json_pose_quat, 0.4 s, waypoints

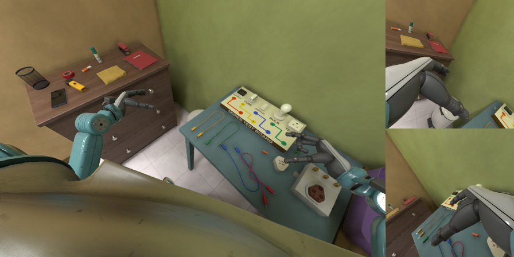R 387 -228 220, 8 92 -39, 100 -8 2, 63, tips 15 -8 124, 15 96 126, 6 44 74. L 429 340 219, 68 -63 -39, -65 -76 9, 96, tips 15 12 123, 21 -106 124, 4 -106 125. Base. Camera 109 22 617, 51 17 -84, 32 -95 0
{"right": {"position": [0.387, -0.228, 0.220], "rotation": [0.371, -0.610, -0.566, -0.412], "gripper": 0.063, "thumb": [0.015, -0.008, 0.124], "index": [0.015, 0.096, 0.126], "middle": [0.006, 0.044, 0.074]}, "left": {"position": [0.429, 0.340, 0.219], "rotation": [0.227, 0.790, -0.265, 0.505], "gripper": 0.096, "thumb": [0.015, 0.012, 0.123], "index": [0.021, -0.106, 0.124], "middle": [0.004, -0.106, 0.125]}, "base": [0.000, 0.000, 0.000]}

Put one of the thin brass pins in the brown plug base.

{"right": {"position": [0.386, -0.305, 0.186], "rotation": [0.311, -0.679, -0.524, -0.409], "gripper": 0.040, "thumb": [0.015, 0.007, 0.125], "index": [0.015, 0.077, 0.126]}}
